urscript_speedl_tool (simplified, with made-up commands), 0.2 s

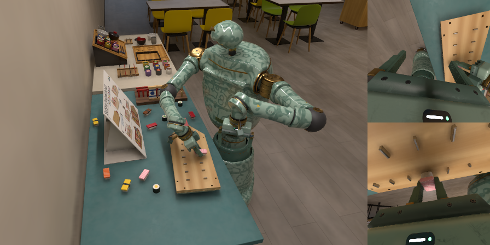R 89 866 1001, 54 84 6, -13 1 99, 28. L 222 736 888, 0 100 0, -96 0 29, 110. Base. Camera 1713, 1 57 82, 100 -1 0

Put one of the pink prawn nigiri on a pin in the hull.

right: speedl(in_tool([0.008, -0.004, -0.005, 0.00, 0.00, 0.00]), a=5)
right: rq_move(204)
left: speedl(in_tool([0.000, 0.000, 0.000, 0.00, 0.00, 0.00]), a=5)
left: rq_move(0)
set_base([0.000, 0.000, 0.00])
